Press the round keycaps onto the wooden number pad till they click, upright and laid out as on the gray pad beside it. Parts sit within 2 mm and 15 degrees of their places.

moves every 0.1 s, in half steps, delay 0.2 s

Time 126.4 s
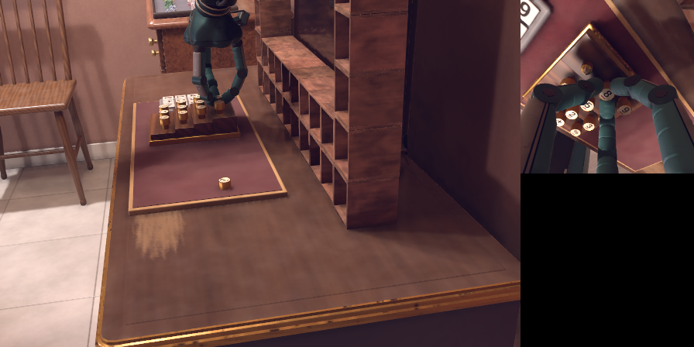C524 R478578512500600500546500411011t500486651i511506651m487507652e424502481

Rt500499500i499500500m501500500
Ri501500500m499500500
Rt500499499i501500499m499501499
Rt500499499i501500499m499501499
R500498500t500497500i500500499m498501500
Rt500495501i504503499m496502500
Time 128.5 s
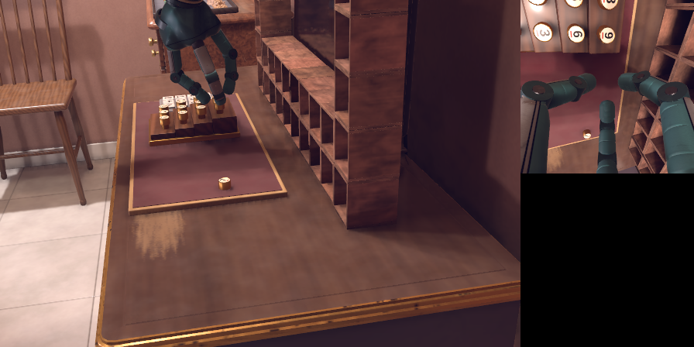C524 R480570485533594506594468489028t500477652i520511653m481511652e412508473

R514522407461404526500
R514524405468402531500
R513526409478404533500
R510528417488410533500
R509528435494428525500
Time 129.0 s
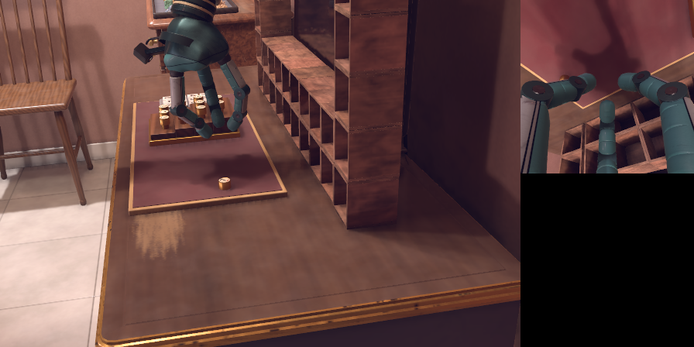C524 R482575463518598501573486567028t500477652i520511653m481511652e419505472

R505528456496452512500
R504522476498474502500
R501510492500490498500
hold
hold
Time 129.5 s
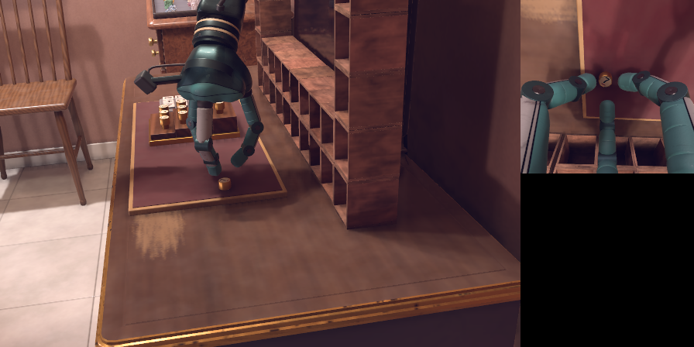C524 R483582448499600500527500596028t500477652i520511653m481511652e426501468

R500500500498500500500
hold
hold
R502514500
R504526501
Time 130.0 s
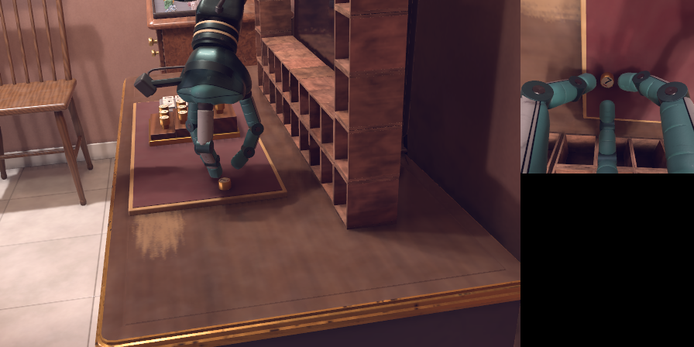C524 R483583448500600500526500597028t500477652i520511653m481511652e426501468

R504528501
R502522500
R500516500
R500510500t500502500i497498499m502499500
Rt500504500i495497499m504498500
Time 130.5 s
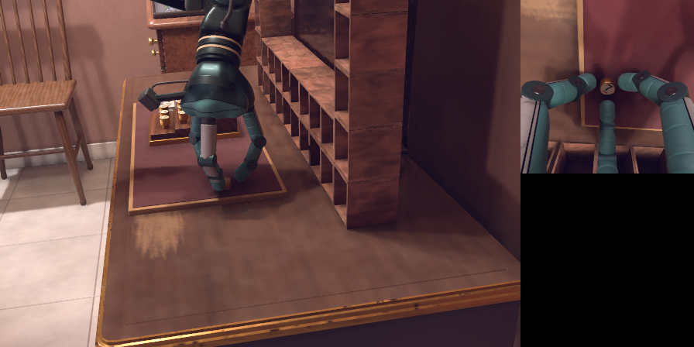C524 R484588448500600500526500597028t500477652i520511653m481511652e430499468

Rt500504500
Rt500504500i496498500m504498500
Rt500504500i496498500m504498500
Rt500504500i496498500m504498500
Rt500504500i496498500m504498500
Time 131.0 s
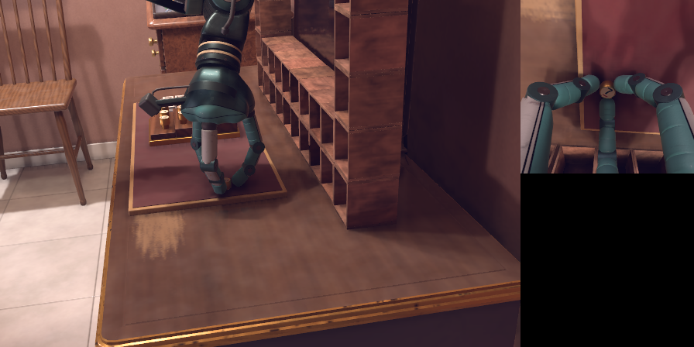C524 R484589448500600500526500597018t500482652i514508652m485509652e431498468

Rt500502499i496498498m504498498
Rt500507496i490494494m510494494
Rt500512493i484491490m516491490
R500498500
R500488500
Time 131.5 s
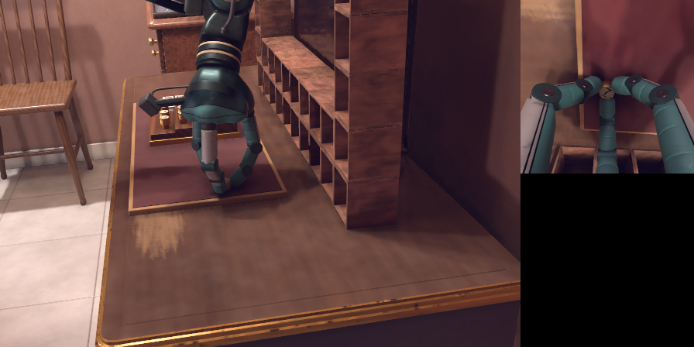C524 R484589448500600500526500597013t500485652i512507652m487507652e431498468

R500478502500502500500
R500470512500512500500
R497466530500530498500
R493466556502558488500
R489466579504582478500
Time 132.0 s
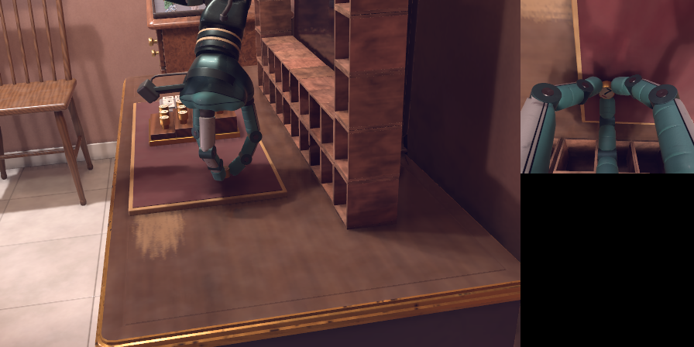C524 R483583451501600500536500593012t500485652i512507652m487507652e428500469

R487466589511594471500
R487468591517596468500
R487470591527594470500
R489472589535592473500
R491476590538592488500
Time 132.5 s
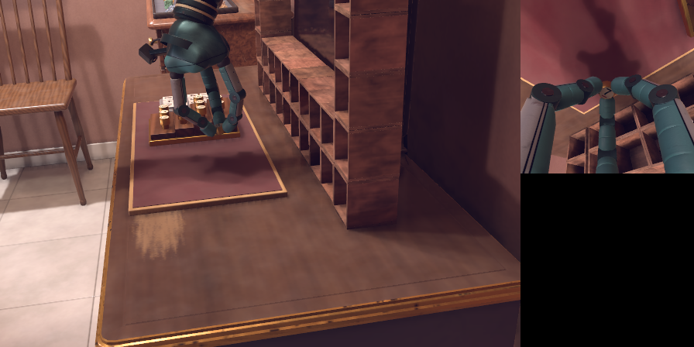C524 R481574474526596501590475537012t500485652i512507652m487507652e416506473

R493482590537592506500
R495488590533594524500
R497496593527594533500
R499500593518594536500
R497500591510596534500
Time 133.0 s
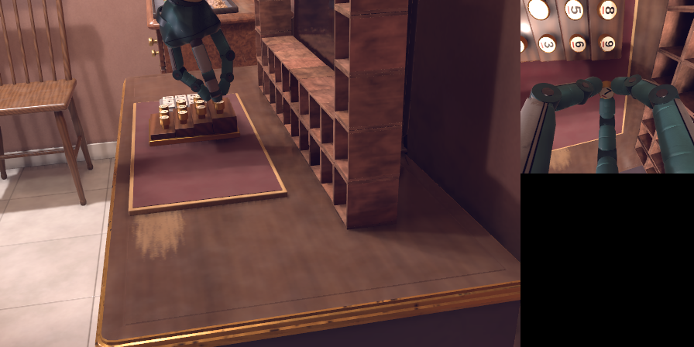C524 R478570498521598504585484450012t500485652i512507652m487507652e416506476

R494500584503590529500
R493502576501578520500
R497502556500558510500
R498502534502536502500
R500502514502518500500
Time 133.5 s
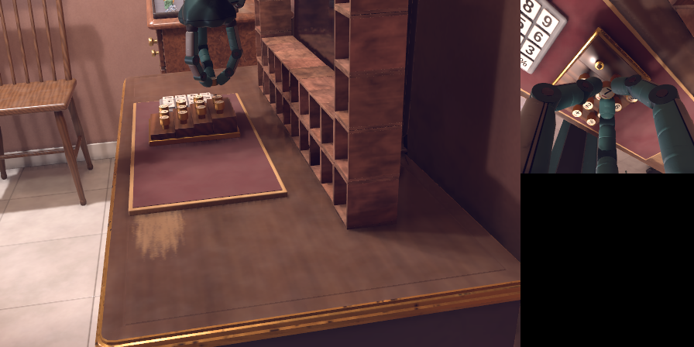C524 R476571518500600499531499405012t500485652i512507652m487507652e419504481

hold
hold
hold
hold
R504516501500504498500t500518490i477486484m523486484
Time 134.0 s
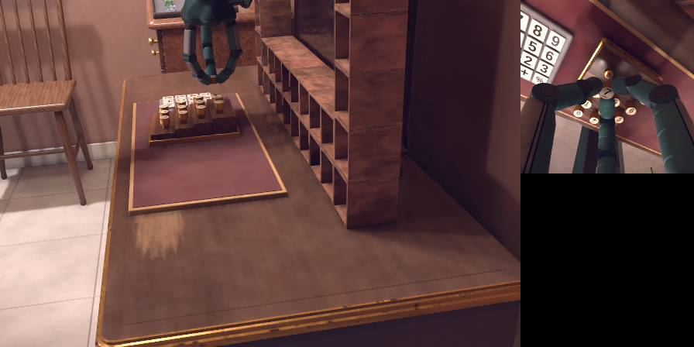C524 R476571520499600500523500403012t500485652i512507652m487507652e418504482

R506530499500508498500t500525485i470482475m531482475
R504528499t500525484i469482474m531481474
R502518498i470482475m531481474
R500516500t500525484m531481474
R500516500m531481474
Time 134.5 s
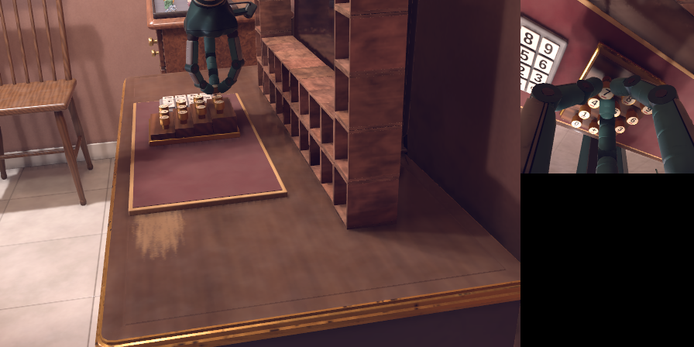C524 R477576520500600500520500402011t500486651i511506651m487507652e419504482

R500516500
R500518500
R500524500
R498526500
R498526500
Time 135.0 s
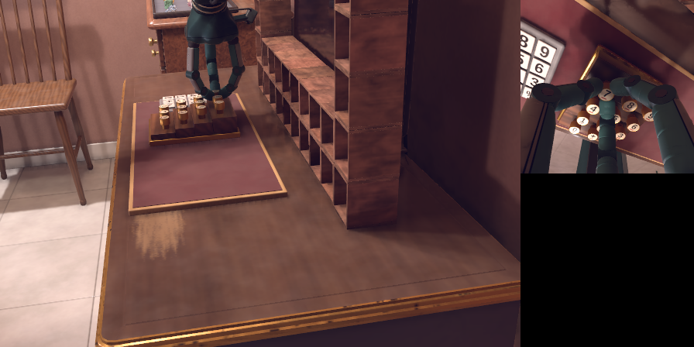C524 R477578520501600501519501402010t500486651i510506650m487507651e420503482

R498524500
R498510500
R498500500
R498494500
R498492500
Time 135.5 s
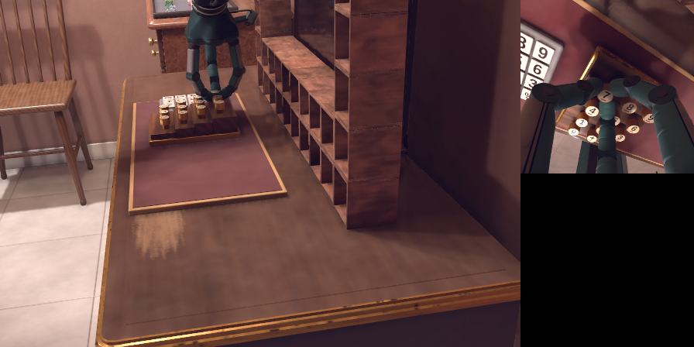C524 R477579520501600501520500402010t500486651i510506650m487508651e420503482

R498492500
R498492500
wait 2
Rt500513493i484491489m518490489
Rt500499500i499500500m501500500
Ri501500500m499500500
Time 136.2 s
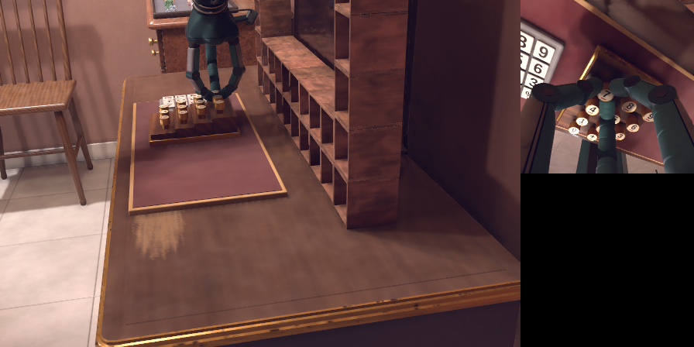C524 R477578520500600500520500402011t500485651i510506650m487508652e419504482

Rt500499500i501501500m499501500
Rt500499499i501501499m499500499
Rt500498499i501501499m499501499
Rt500495500i506503500m497502500
Rt500495501i506504501m496502500
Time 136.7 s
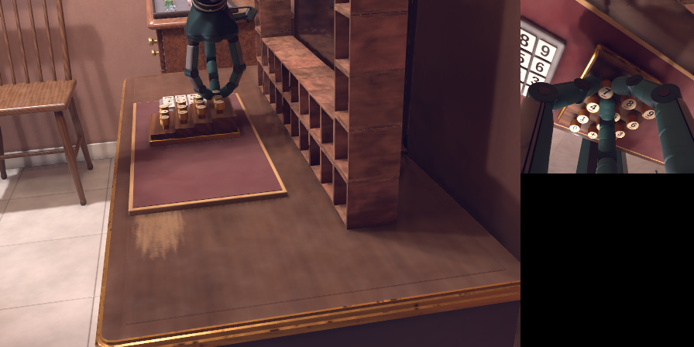C524 R477577520500600500520500402017t500482651i513508651m484509652e419504482

Rm497502501
Ri503502501
R500490500t500499501
R500472500
R496452499
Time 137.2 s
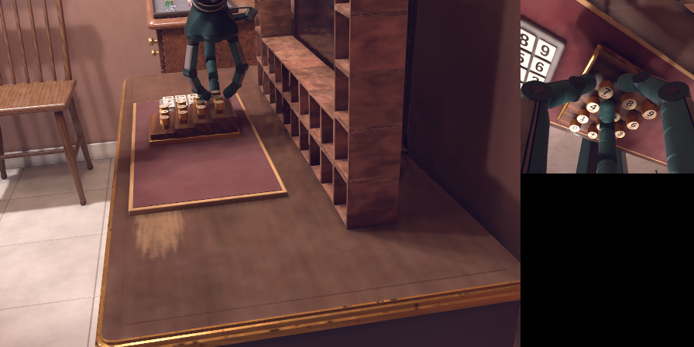C524 R477577520500600500520500402028t500478652i519511652m481511652e419504482

R488438498
R480428497t500495500i505503501m495503500
R476424498t500490500i509505501m491505500
R472430497i508505500
R474442496
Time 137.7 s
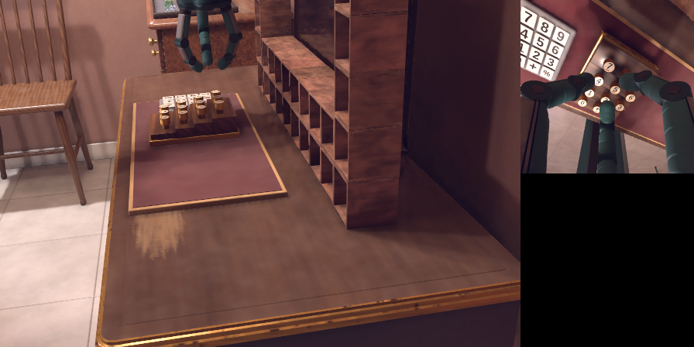C524 R473560519501600500520500402038t500472653i524514653m476514653e414506480

R478458496
R484472497
R490484498
hold
hold
